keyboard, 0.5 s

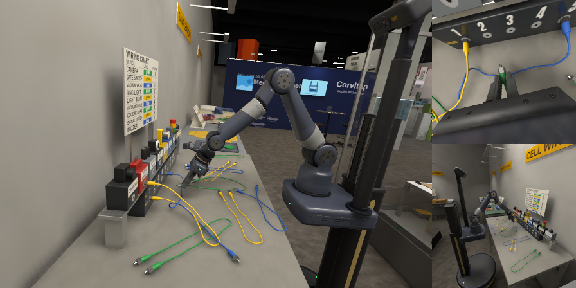R -94 403 824, -49 87 -5, -11 -1 99, 12. Base. Camera 474, 2 26 97, 100 -9 0

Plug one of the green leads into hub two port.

> a59 f16 s31 e6 x12
